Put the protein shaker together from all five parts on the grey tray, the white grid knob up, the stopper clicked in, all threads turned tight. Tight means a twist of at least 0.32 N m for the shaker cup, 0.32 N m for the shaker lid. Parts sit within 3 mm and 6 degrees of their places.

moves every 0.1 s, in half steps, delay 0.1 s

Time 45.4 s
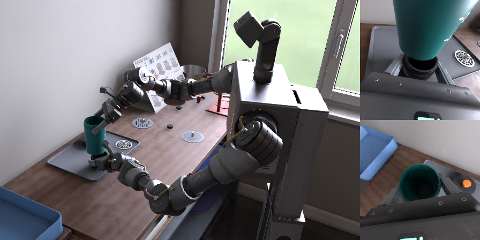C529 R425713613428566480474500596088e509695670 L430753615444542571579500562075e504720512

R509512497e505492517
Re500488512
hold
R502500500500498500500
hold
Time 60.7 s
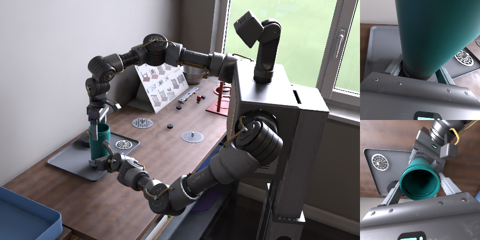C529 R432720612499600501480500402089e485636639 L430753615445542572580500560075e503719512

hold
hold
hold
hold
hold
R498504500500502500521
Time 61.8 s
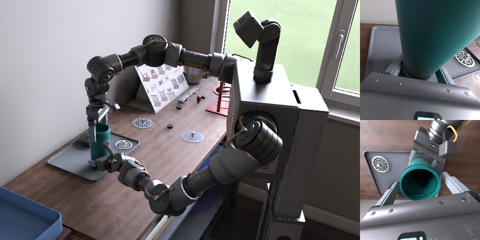C529 R431720612500600500478500402110e485636638 L430753615444542571579500562075e504720512

R500456500500498502500e508454501
R504438503500496502500e512442504
R508430511501482504500
R517436523501464508500
R527456537504442513500
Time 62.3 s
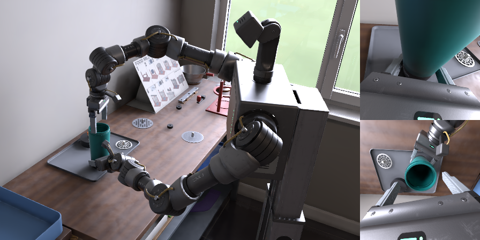C529 R432709613499600500483500401110e487626640 L430753615444542571579500562075e504720512

R535474548506424515500
R540490555509412518500
R542496557513408520500
R544498557517406521500
R544498557521406519500
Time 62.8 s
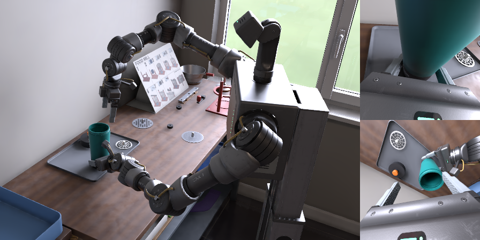C529 R440702624484599502544509411110e497616660 L430753615444542571579500562075e504720512

R543500559525406520500
R540506555528408518500e556488569
R536518552531408519500e550506566
R533530546535408520500e541526561
R526550538540410518500e529556561
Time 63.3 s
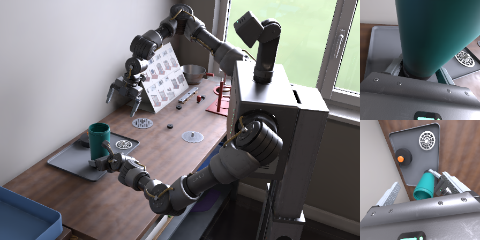C529 R450703637467594503588531465110e510614679 L430753615444542571579500562075e504720512

R521566532544412519500
R518576529546414519500e517576545
R516580525550414518500e521586546
R516580527552416518500e524586542
R516578525554420518500e534590544
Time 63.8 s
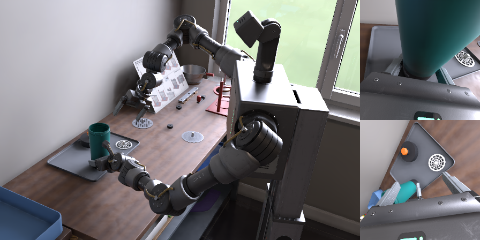C529 R455717645450586504578543546110e516630692 L430753615444542571579500562075e504720512

R514576524554426518500e544592543
R513574522554432516500e545590539
R507564521548444516500
R503556517541454512500
R498542512527470508500e531552519
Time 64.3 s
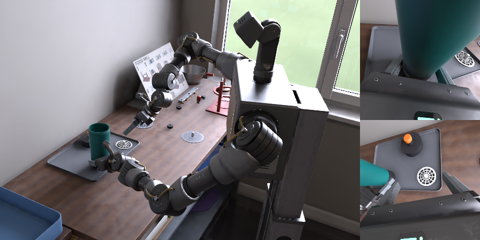C529 R459737651435575505522513597110e525651701 L430753615444542571579500562075e504720512

R495526505516482504500e521540507
R495512503
R496504499
R498502498
hold
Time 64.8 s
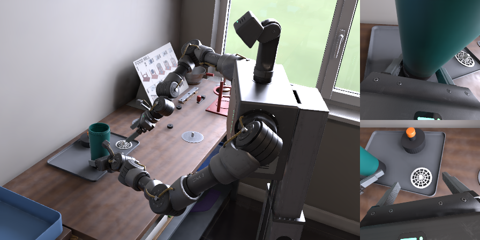C529 R459743653431572505508500600110e530659703 L430753615444542571579500562075e504720512

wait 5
R498500498
hold
hold
hold
R498504502500500500460
R494510501500500500460
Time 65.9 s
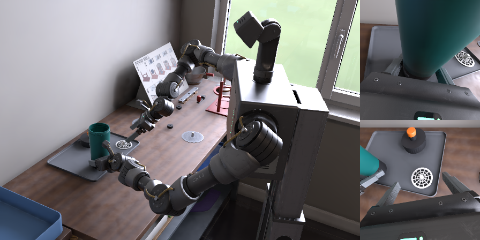C529 R458744653431572505508500600110e529659703 L430753615444542571579500562075e504720512

R486518502500500500460
R480526501500500500460
R475532502500500500460
R475536502500500500469
R478532501
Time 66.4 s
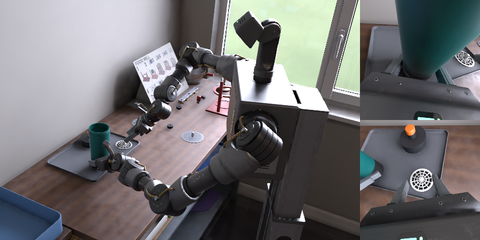C529 R455748653431572505508500600053e527662701 L430753615444542571579500562075e504720512

R482528501
R486518502
R492512501
hold
R498502500
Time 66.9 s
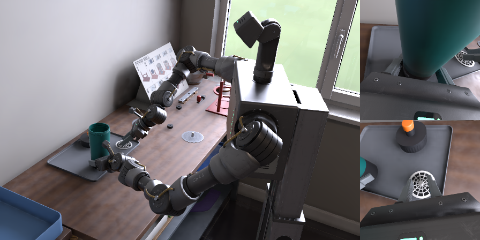C529 R451754653431572505508500600036e524665699 L430753615444542571579500562075e504720512

hold
hold
R500500500
R500500500500500500470
hold
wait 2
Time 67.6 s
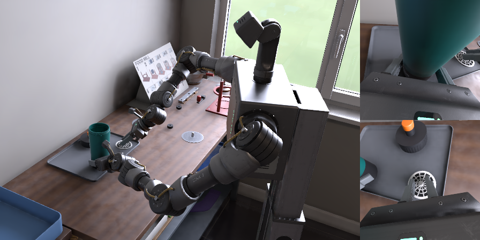C529 R450755653431572505508500600027e524666698 L430753615444542571579500562075e504720512

hold
hold
R500496500500500500496
R500488498
R499470494
R500450486
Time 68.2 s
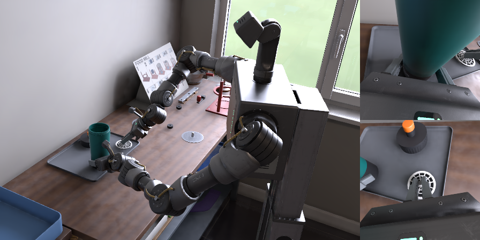C529 R451753653431572505508500600011e524665699 L430753615444542571579500562075e504720512

R500428474e486454498
R500412462
R497402451
R498396447500502498500
R498392445e441414452
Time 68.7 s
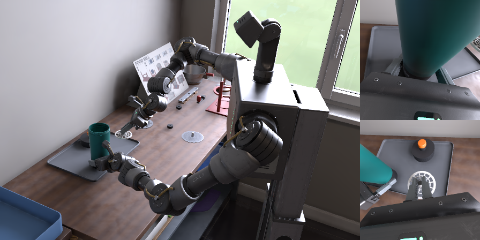C529 R451734645431572505507501600011e521655698 L430753615444542571579500562075e504720512

R498390445e438404442
R496394445502502500500e442400432
R491400442502504500500
R479420440
R462444433
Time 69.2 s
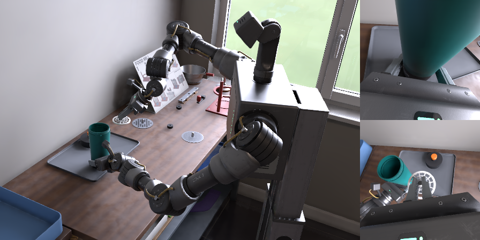C529 R450708632431572506509500600011e508633684 L430753615444542571579500562075e504720512

R446472429500502498500
R432498429
R433514435500502500500
R443522449
R463520466
